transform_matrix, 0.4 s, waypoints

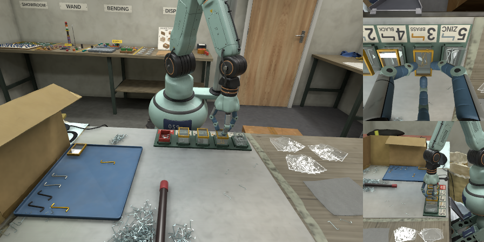R 255 187 73, -1 -1 -100, 51 86 -1, 33, tips 0 -22 146, 22 13 147, -22 13 146. Base. Camera 1017 14 488, -89 1 -45, -1 100 4
matrix: -0.862 0.507 -0.007 0.255 0.507 0.862 -0.011 0.187 0.000 -0.012 -1.000 0.073; gripper: 0.033; thumb: 0.000 -0.022 0.146; index: 0.022 0.013 0.147; middle: -0.022 0.013 0.146
base: 0.000 0.000 0.000

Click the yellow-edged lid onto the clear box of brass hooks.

matrix: -0.862 0.506 -0.006 0.253 0.506 0.862 -0.011 0.187 0.000 -0.012 -1.000 0.073; gripper: 0.019; thumb: 0.000 -0.014 0.146; index: 0.016 0.008 0.147; middle: -0.016 0.009 0.146
